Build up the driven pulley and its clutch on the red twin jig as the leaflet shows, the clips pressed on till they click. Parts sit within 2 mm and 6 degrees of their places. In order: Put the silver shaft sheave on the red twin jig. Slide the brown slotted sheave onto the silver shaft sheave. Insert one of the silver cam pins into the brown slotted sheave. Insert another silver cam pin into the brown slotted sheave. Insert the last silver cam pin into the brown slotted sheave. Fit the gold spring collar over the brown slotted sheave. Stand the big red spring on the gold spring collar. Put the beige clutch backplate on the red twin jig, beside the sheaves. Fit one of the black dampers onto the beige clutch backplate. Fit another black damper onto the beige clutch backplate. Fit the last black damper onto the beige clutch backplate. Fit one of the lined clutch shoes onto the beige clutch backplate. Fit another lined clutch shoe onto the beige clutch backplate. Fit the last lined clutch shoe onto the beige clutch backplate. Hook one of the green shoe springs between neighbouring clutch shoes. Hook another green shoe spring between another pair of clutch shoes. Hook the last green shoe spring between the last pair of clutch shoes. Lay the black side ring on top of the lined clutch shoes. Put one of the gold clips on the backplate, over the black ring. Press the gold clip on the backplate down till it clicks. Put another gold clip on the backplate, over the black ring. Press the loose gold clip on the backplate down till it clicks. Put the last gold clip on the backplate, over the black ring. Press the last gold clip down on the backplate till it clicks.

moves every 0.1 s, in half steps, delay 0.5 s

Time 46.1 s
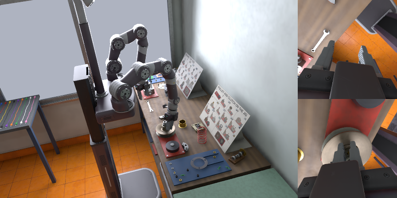C532 R505776594478597486429474435015e504653593 L461742653500600500426500432058e470615655

hold
R501496496507502506500
R508490486517506515500
R511490484518506516500
R507494491510504509500
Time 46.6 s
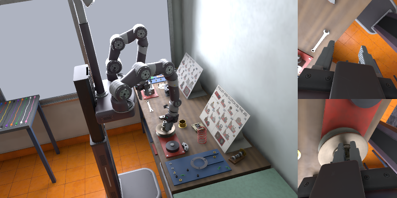C532 R502776593470595495429475435015e506653588 L462742653500600500426500432058e470615655

hold
R496498501500500500500
hold
hold
R501500498
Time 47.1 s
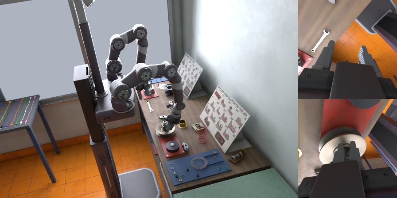C532 R504774591461592506429475435015e510654580 L462742653500600500426500432058e470615655

R501494498
R499468498
R498446499
R498458499
Re483492493 Le502500501
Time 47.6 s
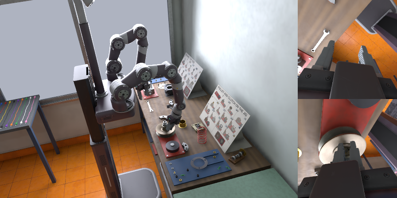C532 R504774591461592506429475435015e510654580 L461742653500600500426500432058e470615655

Re477508492 Le504500501
hold
hold
hold
R502490480497500495500
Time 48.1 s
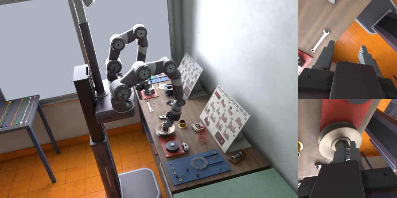C532 R504766591462592506429475435015e508647579 L461742653500600500426500432058e471615655

R505474443492500483500
R510470411488496476500
R516482392487490471500
R521496388492488462500
R526504393501488451500
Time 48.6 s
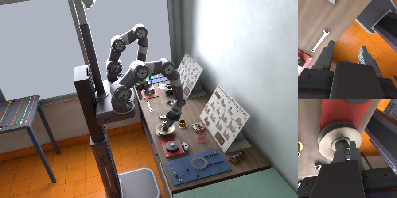C532 R505766589463593506428475435015e506647578 L462742653500600500426500432058e471615655

R527506404506488441500
R521508408498488439500
R523508403488488439500
R512512399477492440500
R507518400469494439500
